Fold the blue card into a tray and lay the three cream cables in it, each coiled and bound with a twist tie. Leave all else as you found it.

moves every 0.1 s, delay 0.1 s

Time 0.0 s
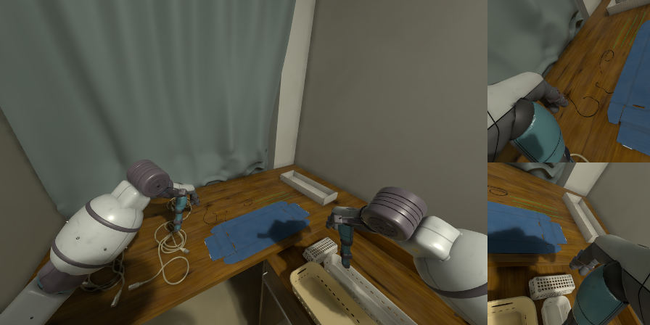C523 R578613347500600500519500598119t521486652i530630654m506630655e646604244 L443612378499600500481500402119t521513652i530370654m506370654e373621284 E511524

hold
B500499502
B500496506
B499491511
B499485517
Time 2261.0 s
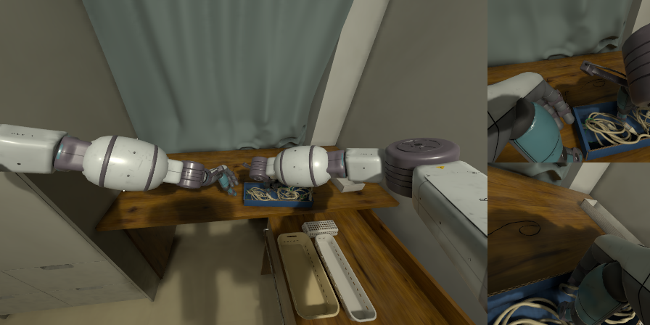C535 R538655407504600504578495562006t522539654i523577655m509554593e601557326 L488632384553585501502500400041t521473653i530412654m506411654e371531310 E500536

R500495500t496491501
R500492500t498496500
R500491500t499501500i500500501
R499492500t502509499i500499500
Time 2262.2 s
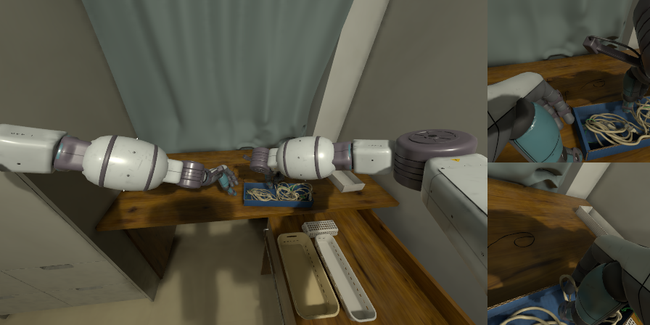C535 R538645407504600503578495563004t521541653i524576655m509554593e603552326 L488632384553585501502500400041t521473653i530412654m506411654e370531310 E500536

R501485500
R502485500
R502484500
R502485499
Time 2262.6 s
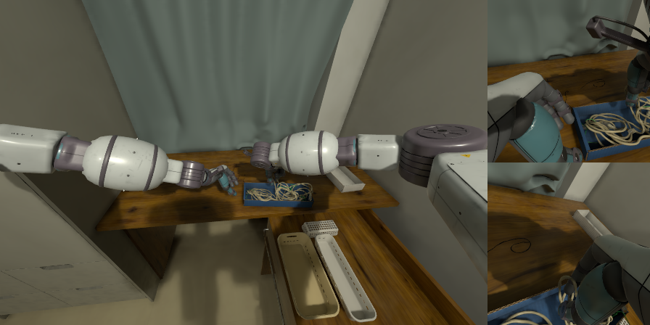C535 R539638406504600503578495562004t521541653i524575655m509554593e605549325 L488632384553585501502500400041t521473653i530412654m506411654e370531310 E500536

R501484499
R501488500
hold
R500500500
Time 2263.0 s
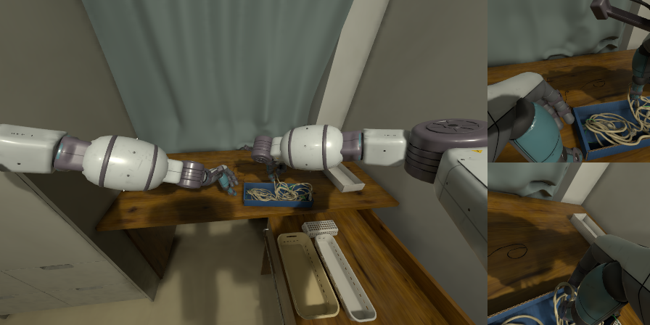C535 R540632406504600503578495563004t521541653i524576655m509554593e606545324 L488632384553585501502500400041t521473653i530412654m506411654e370531310 E500536

hold
R500500500
hold
R506500499500496500500
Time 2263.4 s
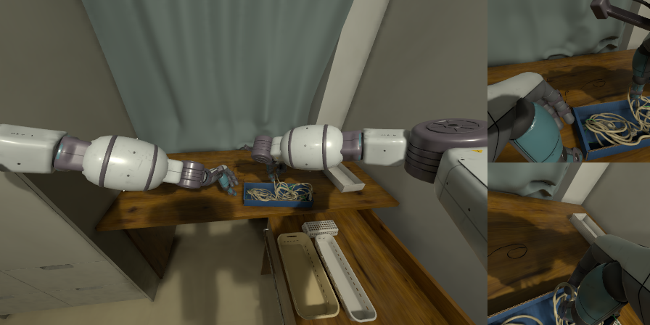C535 R540632406504600503578495562004t521541653i524576655m509554593e606545324 L488632384553585501502500400041t521473653i530412654m506411654e370531310 E500536

R515500497500489500500
R524500495501484500500
R526500494501482500500
R526500494501481501500
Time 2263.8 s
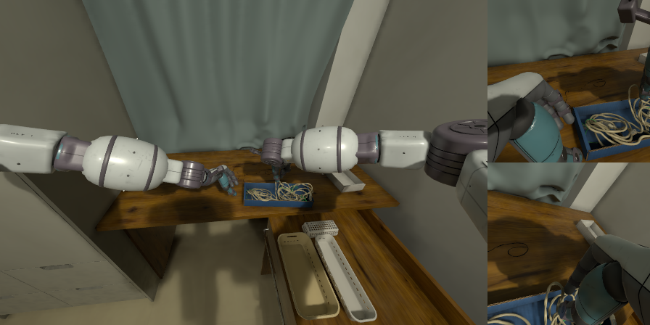C535 R546632405504600504566494574004t521541653i524575655m509554593e614544320 L488632384553585501502500400041t521473653i530412654m506411654e371531310 E500536

R525500495500481501500
R525500495500481500500
R525500495501481500500e533494472
R526500495501482501500
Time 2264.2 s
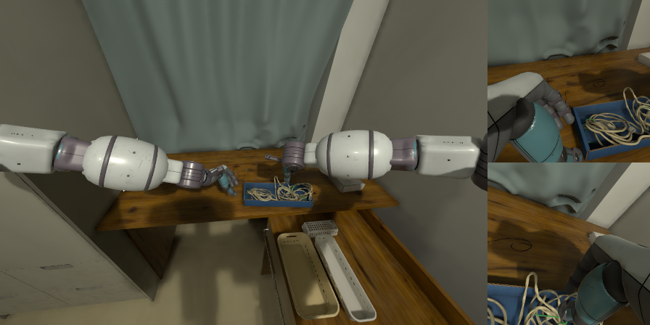C535 R557632403503600506543494590004t521541653i524575655m509554593e628542310 L488632384553585501502500400041t521473653i530412654m506411654e370531310 E500536

R526500495501482501500
R526501495500481501500
R525501495500481501500
R525499495501482501500
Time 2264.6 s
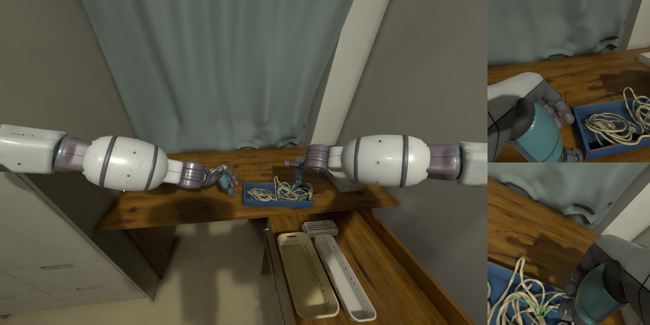C535 R567632401501600507518493598004t521541653i524575655m509554593e641541298 L488632385553585501502500400041t521473653i530412654m506411654e370532310 E500536

R525499495501482501500
R526500495500481501500
R526501495500481500500e515492478
R525501495500481500500
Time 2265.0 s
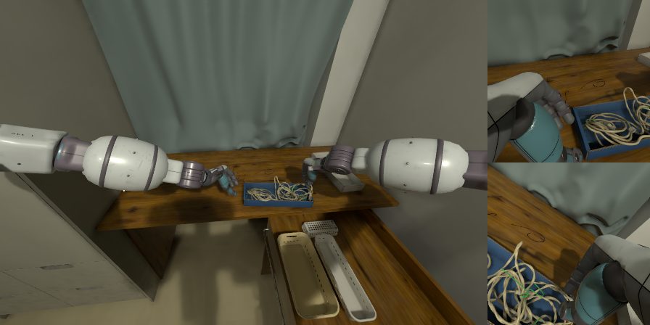C535 R577632399499600508491492599004t521541653i524575655m509554593e650540287 L488632385553585501502500400041t521473653i530412654m506411654e370531310 E500536

R525500496500482501500
R525501496500482501500
R525500496500482500500
R520499497500485500500
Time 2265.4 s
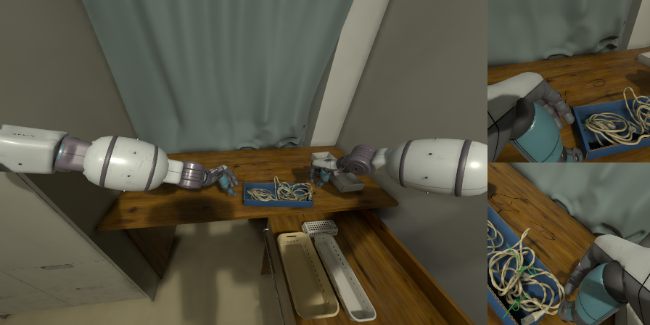C535 R588633397497600508465492593004t521541653i524575655m509554593e654537280 L488632385553585501502500400041t521473653i530412654m506411654e371532310 E500536

R511500498
R503500500
R500500500500500500500e499498502
R499500500e499496501
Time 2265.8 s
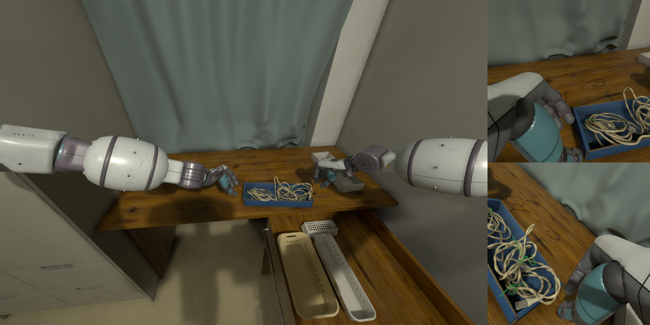C535 R592632396496600508456491589004t521541653i524575655m509554593e656537277 L488632385553585501502500400041t521473653i530412654m506411654e370532310 E500536

hold
hold
R498503502499507500500t500497500i499503500
R496504506499515500500t500494500i499506500
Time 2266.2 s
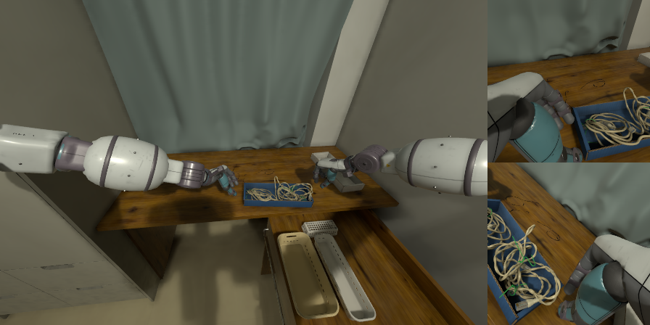C535 R592633396496600508457491590004t521541653i524575655m509554593e656536277 L488632385553585501502500400041t521473653i530412654m506411654e371532310 E500536

R494503508500519500500t500493500i499507500
R494503508500519500500
R494503508500519499500i500502500
R494502508500519499500
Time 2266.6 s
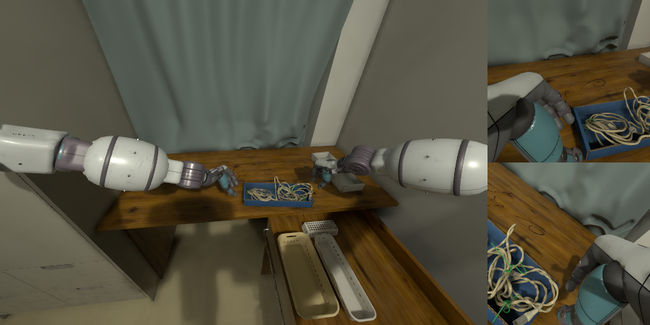C535 R590634399498600507481492598014t521534653i523582655m509554593e654536280 L488632385553585501502500400041t521473653i530412654m506411654e371532310 E500536

R494503508500520500500e491504514
R495503508500520500500
R494503508500519499500
R494504507499519499500
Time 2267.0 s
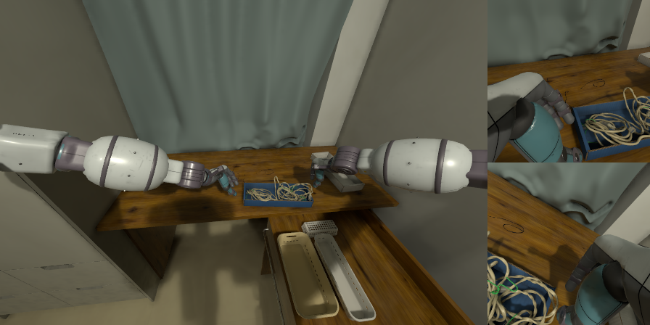C535 R587635403499600507510493599014t521534653i523582655m509554593e650539286 L488632385553585501502500400041t521473653i530412654m506411654e371532310 E500536

R494503507499519499500
R494503507500519499500
R494503508500518499500
R495504507499518500500
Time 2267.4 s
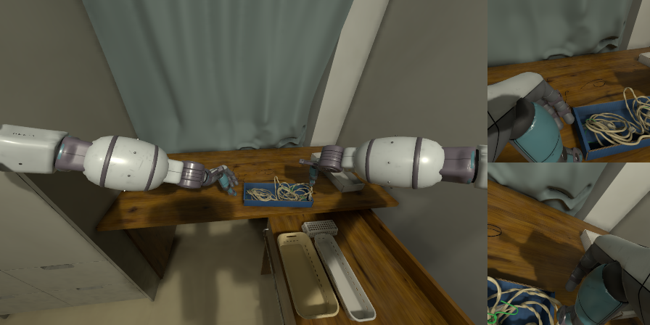C535 R585637406502600506536493593014t521534653i523582655m509554593e645541294 L488632385553585501502500400041t521473653i530412654m506411654e371532310 E500536

R495504507499517500500e482500520
R495505506499515499500
R496506505499512499500
R497506504500510499500
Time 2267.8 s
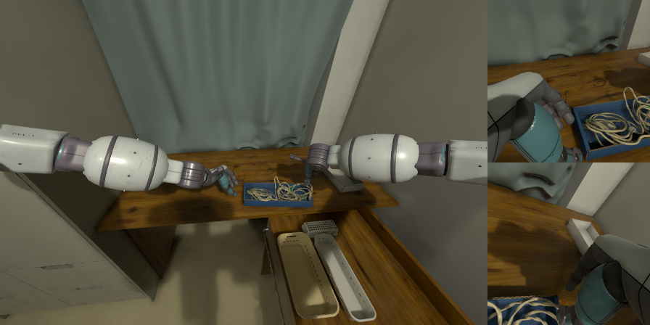C535 R583638408502600505555495583014t521534653i523582655m509554593e638541301 L488632385553585501502500400041t521473653i530412654m506411654e371532310 E500536

R497507503500508500500
R498507502500506500500
R499508502500504499500
R499509501
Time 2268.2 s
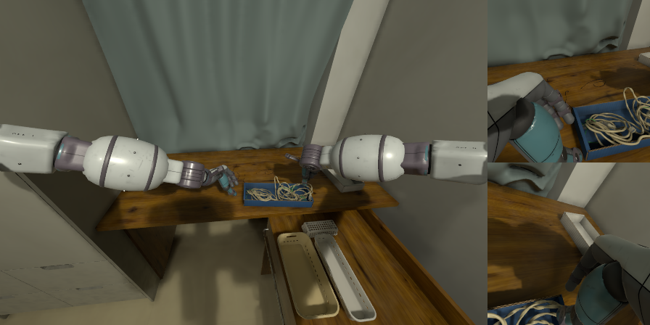C535 R582641409503600504566495575014t521534653i523582655m509554593e633543306 L488632385553585501502500400041t521473653i530412654m506411654e371532310 E500536

R500510500500501500500
R500509500
R500509500
R500508500
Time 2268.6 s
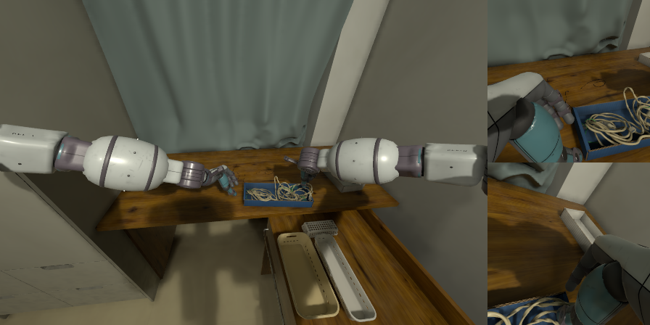C535 R582645409503600504567495574014t521534653i523582655m509554593e632545307 L488632385553585501502500400041t521473653i530412654m506411654e371532310 E500536

R500506500
hold
hold
hold
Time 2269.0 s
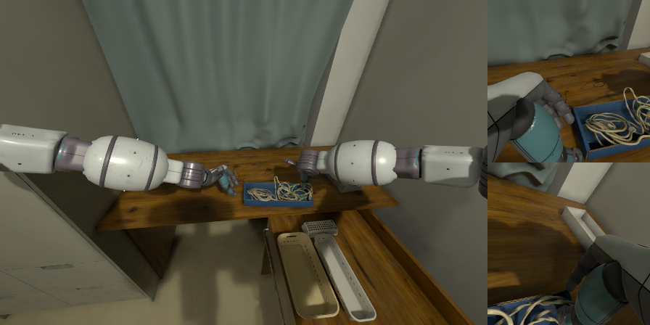C535 R582647410503600504567495574014t521534653i523582655m509554593e631547307 L488632385553585501502500400041t521473653i530412654m506411654e371532310 E500536

Rt500505500i500497500
R501500499t500506500i500495500
R501500498t500506500
Rt501505500i501494500
Rt500505500i500499500
R500501499t500505500
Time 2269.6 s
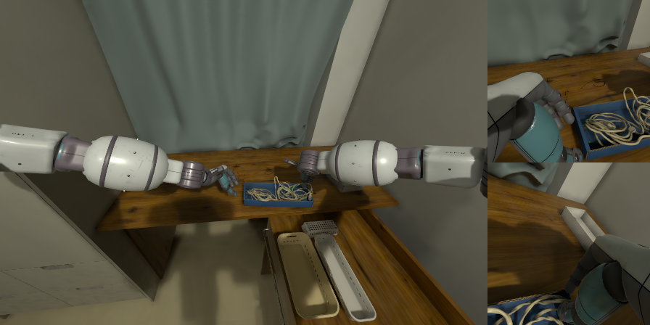C535 R582647409503600504567494574006t521540653i523579655m509554593e632547307 L488632385553585501502500400041t521473653i530412654m506411654e371532310 E500536

R500501498t500505500
Rt500505500
R501501498t500505500
R501501498t500505500
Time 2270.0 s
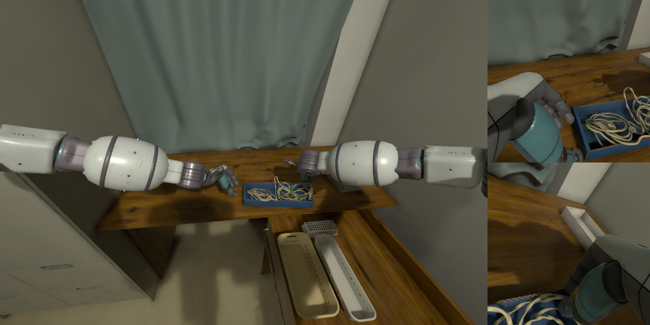C535 R582647409504600504567494574001t522545654i523579655m509554593e632546307 L488632385553585501502500400041t521473653i530412654m506411654e371532310 E500536

Rt500506500
R501501498t499506499
Rt499506499i500497499
R501501498t500506498i501493499m500500499
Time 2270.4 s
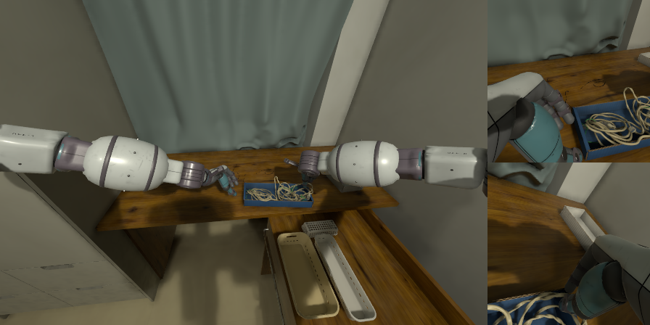C535 R583647408503600504567494574000t522549654i523580655m509554593e633546306 L488632385553585501502500400041t521473653i530412654m506411654e371532310 E500536

Rt500510496i502489497m500500496
R501501499t500514495i502485496
Rt500514495i502485496m500500496
Rm500500496
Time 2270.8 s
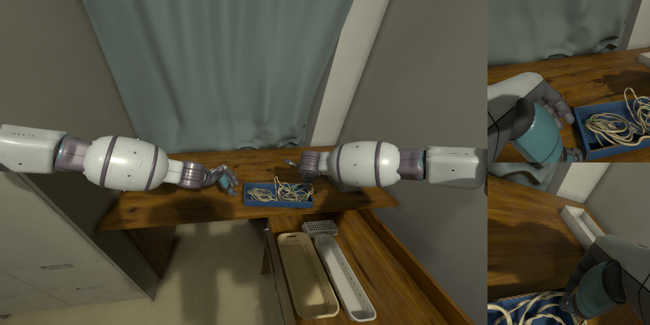C535 R583647408504600505567494574000t522550654i523579655m509554590e633546306 L488632385553585501502500400041t521473653i530412654m506411654e371532310 E500536

Rm500500496
Rm500500496
Rm500500496
Rm500500496
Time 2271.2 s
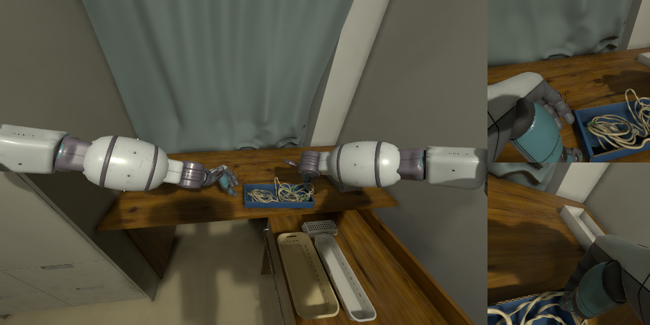C535 R583647408504600504567494574000t523552653i523579655m509555585e633546306 L488632385553585501502500400041t521473653i530412654m506411654e371532310 E500536

R498501499m500500496
R495501498m500500497
R491501498t500512496m500501497
R490501498
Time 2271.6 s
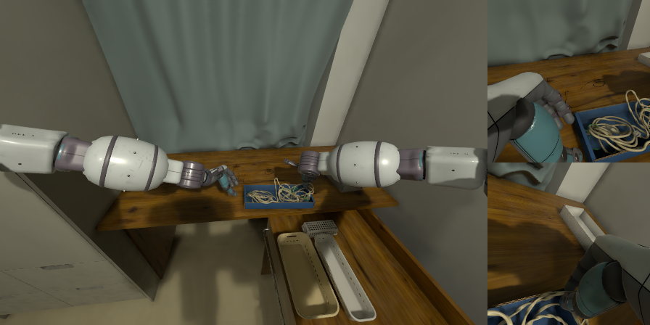C535 R582647407504600504567494574000t523553653i523579655m509555581e633546306 L488632385553585501502500400041t521473653i530412654m506411654e371532310 E500536

R490501497
R490501497
R490501498i502486496
R490502498
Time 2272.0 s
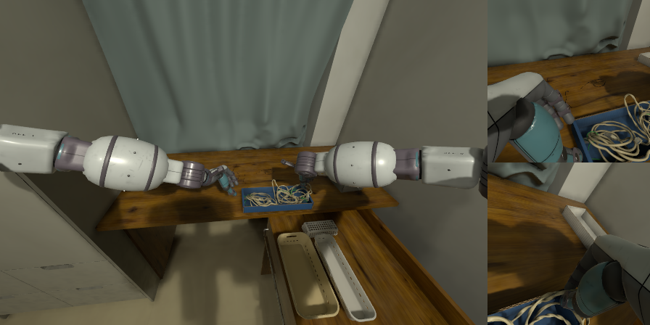C535 R579647406504600504567494574000t523554653i523578655m509556578e631547307 L488632385553585501502500400041t521473653i530412654m506411654e371532310 E500536

R490502498
R490502497
R490502497e495497505
R490502497e495497505
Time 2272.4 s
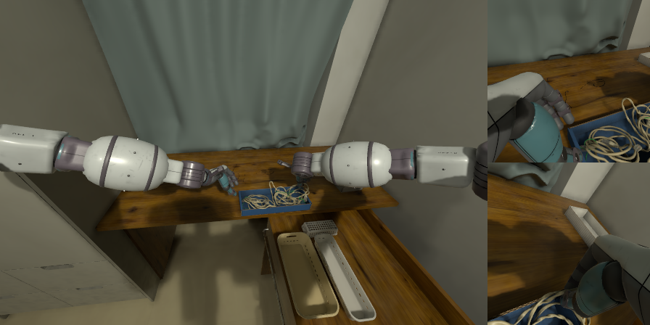C535 R574647405504600505567494574000t523555653i523577655m509556578e630547309 L488632385553585501502500400041t521473653i530412654m506411654e371532310 E500536

R492502498
hold
hold
hold
